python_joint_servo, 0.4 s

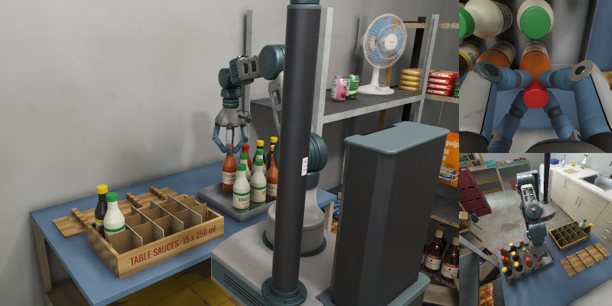R joints 50 -40 18 95 0 67 -56, 555 -196 181, 0 0 -100, 70 72 0, 19, tips 0 -19 155, 19 0 155, 0 19 155, -19 0 155. Torso joints 589. Base. Camera -470 641 613, 73 -60 -32, -63 -78 1
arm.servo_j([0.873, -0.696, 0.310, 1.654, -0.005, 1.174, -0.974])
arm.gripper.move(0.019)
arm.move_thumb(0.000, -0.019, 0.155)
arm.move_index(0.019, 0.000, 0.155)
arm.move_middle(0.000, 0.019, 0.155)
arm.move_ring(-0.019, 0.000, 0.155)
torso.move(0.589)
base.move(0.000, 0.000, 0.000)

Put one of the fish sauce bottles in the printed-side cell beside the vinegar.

arm.servo_j([0.805, -0.699, 0.164, 1.592, -0.007, 1.382, -0.900])
arm.gripper.move(0.004)
arm.move_thumb(0.000, 0.006, 0.140)
arm.move_index(-0.019, 0.000, 0.127)
arm.move_middle(0.000, -0.020, 0.125)
arm.move_ring(0.020, 0.000, 0.126)
